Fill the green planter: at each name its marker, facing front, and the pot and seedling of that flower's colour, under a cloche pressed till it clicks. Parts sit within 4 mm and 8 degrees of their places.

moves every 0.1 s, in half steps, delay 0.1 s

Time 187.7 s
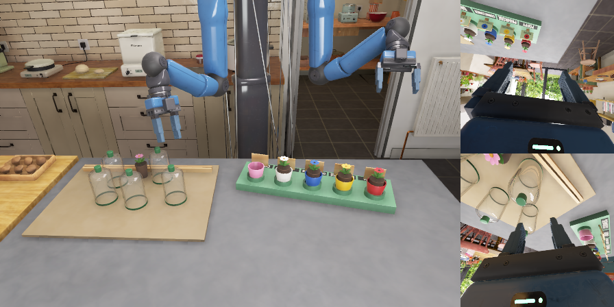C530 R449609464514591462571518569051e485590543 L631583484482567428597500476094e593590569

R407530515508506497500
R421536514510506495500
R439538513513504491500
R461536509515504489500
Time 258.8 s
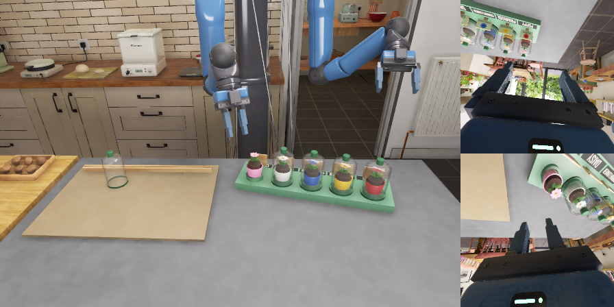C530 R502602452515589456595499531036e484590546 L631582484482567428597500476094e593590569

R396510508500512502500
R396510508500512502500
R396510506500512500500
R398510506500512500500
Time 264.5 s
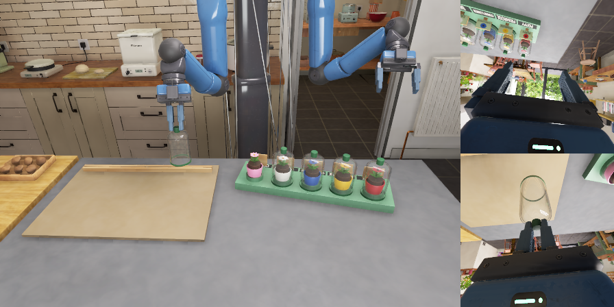C530 R462597458502589454600501506018e486590545 L631583484482567428597500476094e593590569

R600476496500494498500
R600476494498492498500
R600474494494492498500
R602478494494492498500
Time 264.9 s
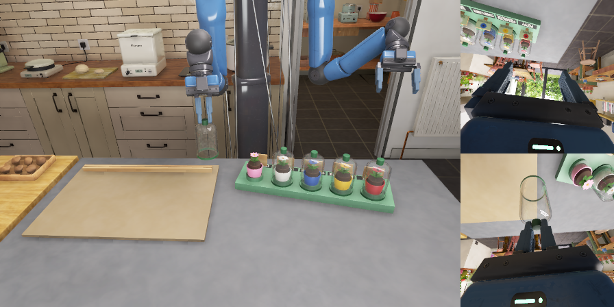C530 R484592457505589454599500511018e485590546 L631583484482567428597500476094e593590569

R600482494494492498500
R596490494496494496500
R588500495500494496500
R570508496504494500500
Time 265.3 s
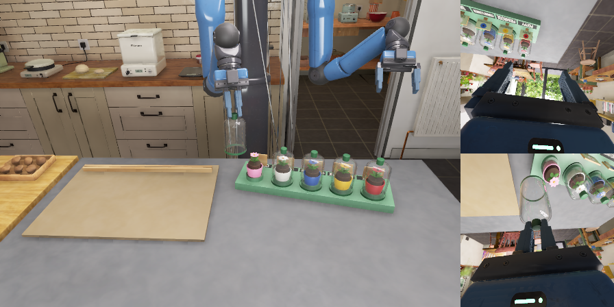C530 R505588456508587451599500516018e485590542 L631583484482567428597500476094e593590569

R552512498506496502500
R532512499506498502500
R514508501504498502500
R504504502
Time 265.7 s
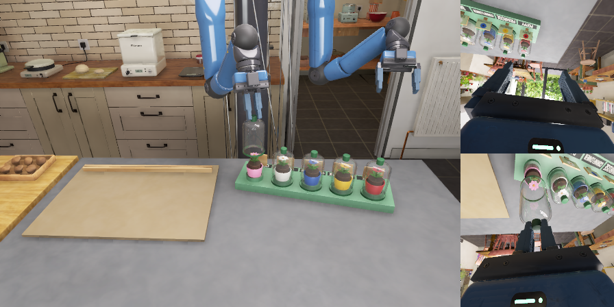C530 R518590455508588454598500518018e487590538 L631583484482567428597500476094e593590569

hold
hold
hold
hold
R500508502
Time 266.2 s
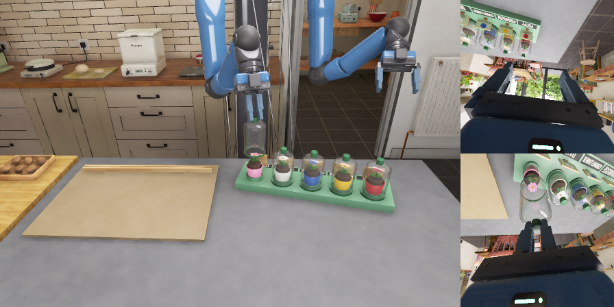C530 R518591456508589455598500519018e487590538 L631583484482567428597500476094e593590569

R500516502500500498500
R500526502
R498536502
R498546502
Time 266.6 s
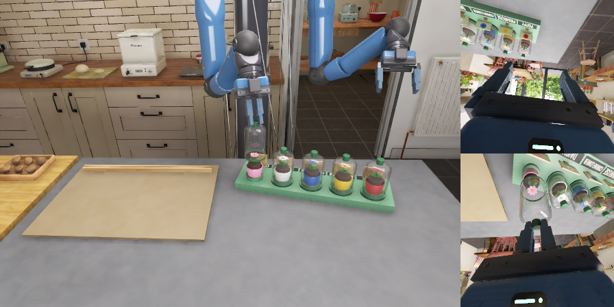C530 R518596456509589455598500519018e486590540 L631583484482567428597500476094e593590569

R500550502
R500548500
R500542500
R500534500
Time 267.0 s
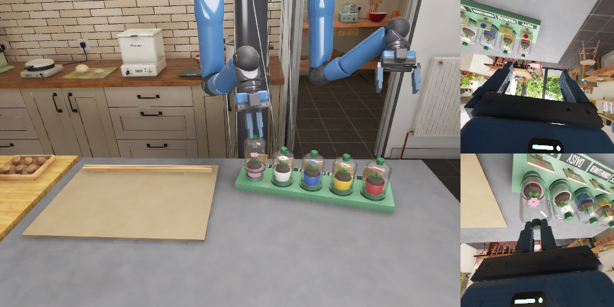C530 R518606456509589455598500519018e483590547 L631583484482567428597500476094e593590569

R500528502
R500522502
R500518500
R500514500
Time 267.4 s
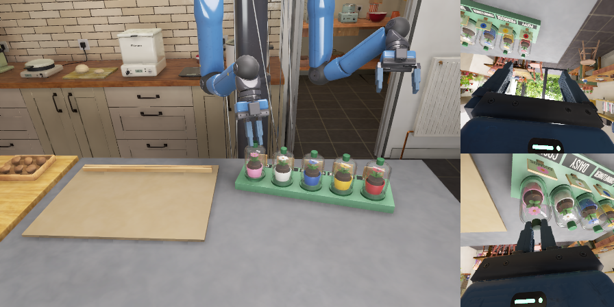C530 R518612456509589455598500519018e482590550 L631583484482567428597500476094e593590569

R500512500
R500508502
hold
hold
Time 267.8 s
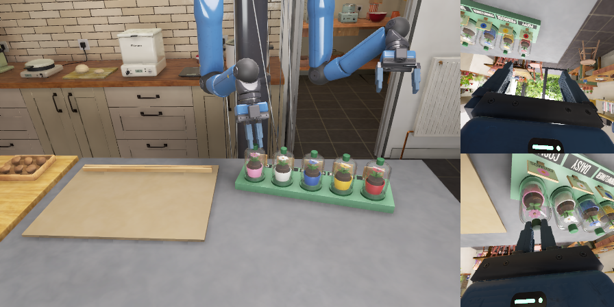C530 R518614456509589454598499519018e481590551 L631582484482567428597500476094e593590569

hold
R498514500504500502500
R498524502506500502500
R496534504508500503500
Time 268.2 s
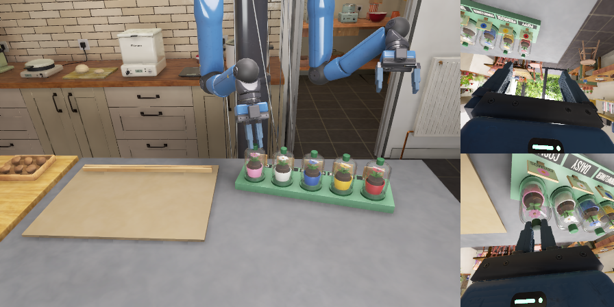C530 R518614456509589455598499519018e481590551 L631582484482567428597500476094e593590569

R494546506510500505500
R494552506512500505500
R495556508514500505500
hold
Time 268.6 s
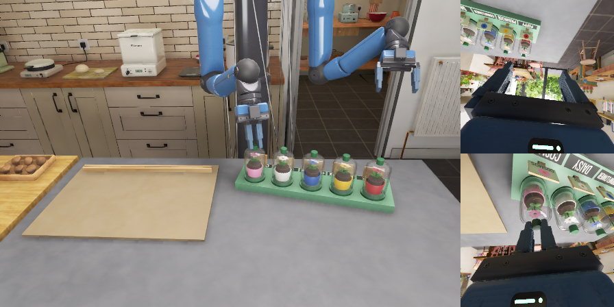C530 R518614456508589455598501519018e482590550 L631582485482567428597500476094e592590570

hold
R496544506510500501500
R498530504506500500500
R500516502502500498500
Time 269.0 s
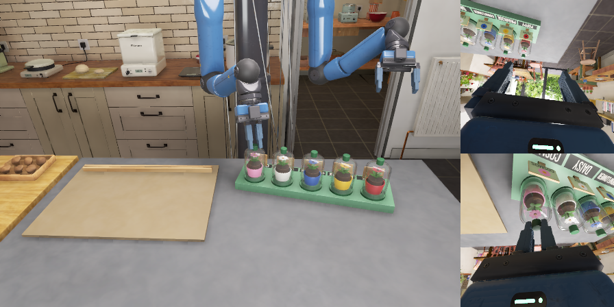C530 R518614456508589455598501519018e482590550 L631583485482567428597500476094e592590570

R500506502500500498500
R500502502
hold
hold
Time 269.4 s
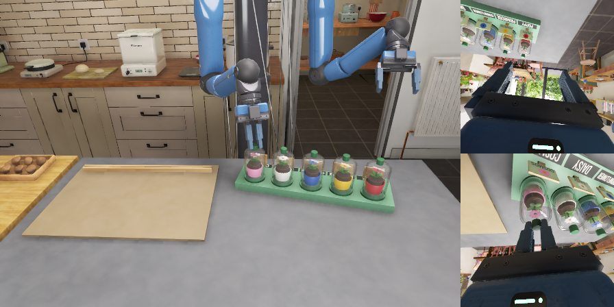C530 R518614456508589455598500519018e482590550 L631583484482567428597500476094e593590569

hold
hold
R502498502
R502496502498500498500
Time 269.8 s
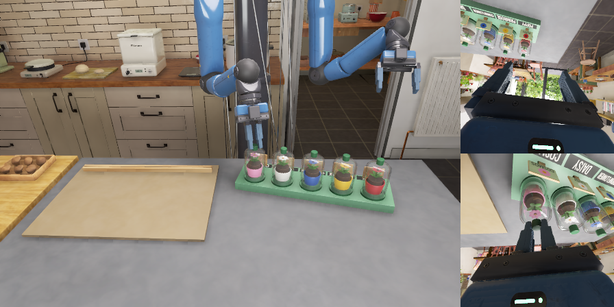C530 R518614456508589455598500519018e482590550 L631582484482567428597500476094e593590569

R502494502
hold
hold
R500494502498500498515
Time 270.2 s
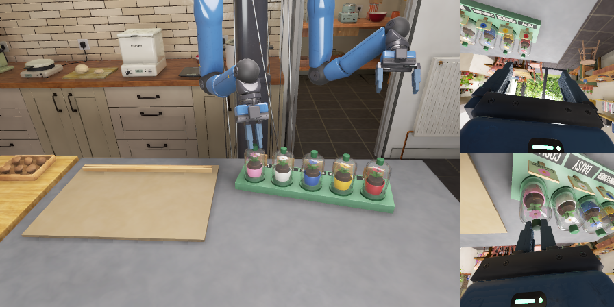C530 R518614456508589455598500519018e481590550 L631583484482567428597500476094e593590569

hold
hold
hold
R500500502
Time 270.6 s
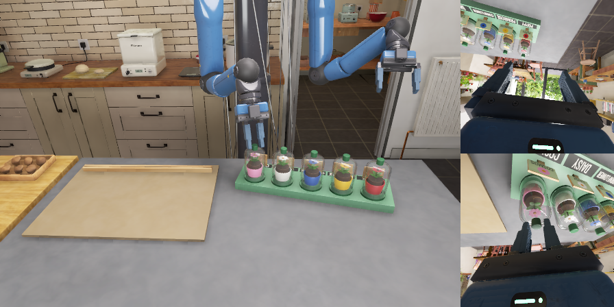C530 R518613456509589455598500519033e481590551 L631582484482567428597500476094e593590569

hold
hold
hold
hold
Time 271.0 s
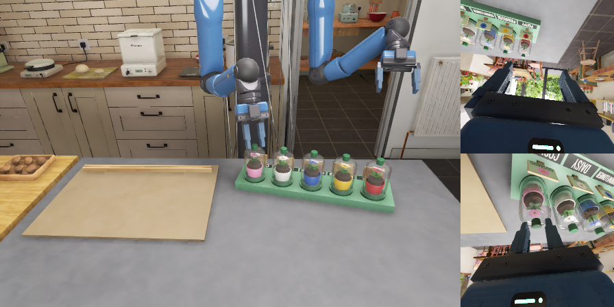C530 R518614456509589454598500519033e481590551 L631582484482567428597500476094e593590569

hold
R500492502
R500484502
R502472500
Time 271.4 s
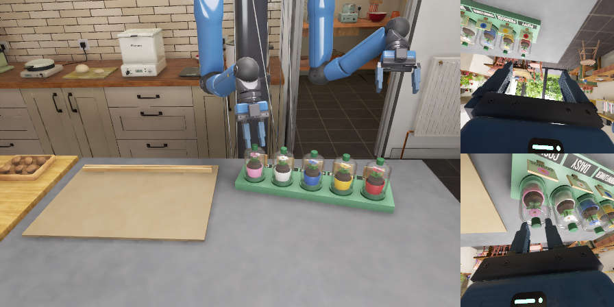C530 R518613456509588454598500519033e481590551 L631582484482567428597500476094e593590569

R506460502
R515448507500504500500
R527444512498506500540
R544452519496510500540
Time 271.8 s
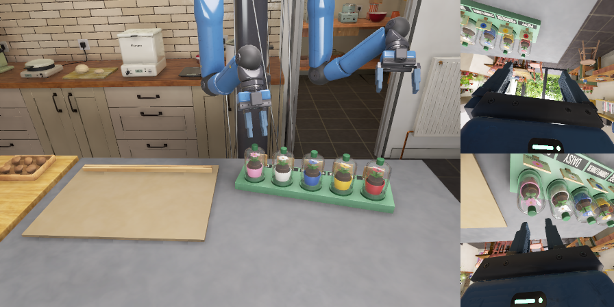C530 R520603457508588454599500517033e483590547 L631583484482567428597500476094e593590569

R558462525496514498540
R571476532496514498540
R577490534494516500540
R577500534494518500530
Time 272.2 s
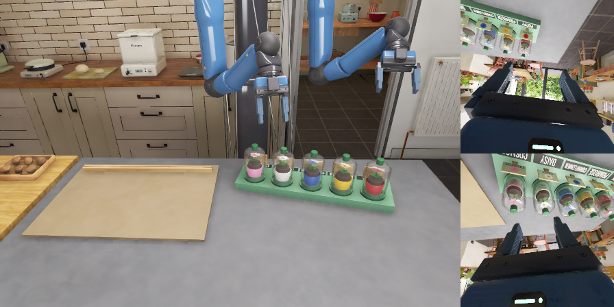C530 R534596463504586450600500507071e486590542 L631583484482567428597500476094e593590569

R573506532496516498500
R560506527496512498500
R546506522496510500500
R531504514498506500500
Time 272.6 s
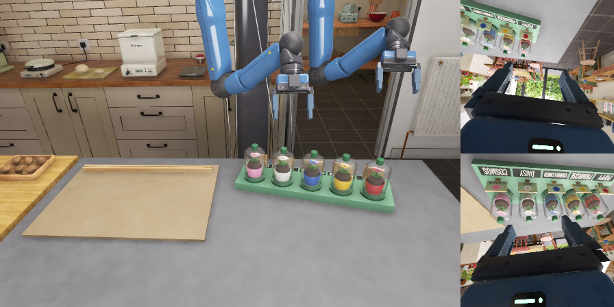C530 R549597470497584446600500495094e492590538 L631583484482567428597500476094e593590569

R517502507
R506500504
R500500502500500500500
hold
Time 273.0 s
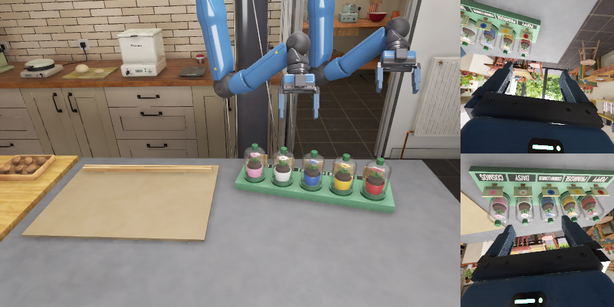C530 R552597471496584446600500493094e495589537 L631583484482567428597500476094e593590569

hold
hold
hold
hold
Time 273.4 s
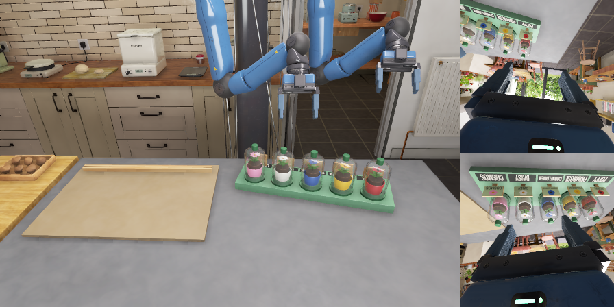C530 R552597471496584446600500493094e495589537 L631583484482567428597500476094e593590569

hold
hold
hold
hold
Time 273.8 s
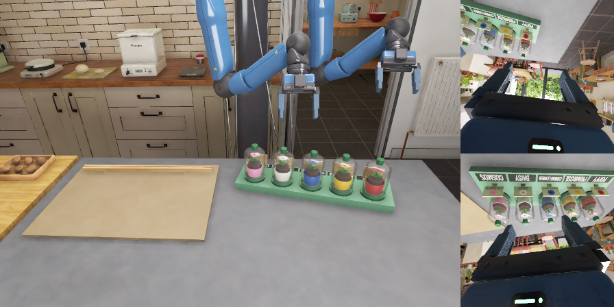C530 R552597471496584446600500493094e495589537 L631583484482567428597500476094e593590569

done
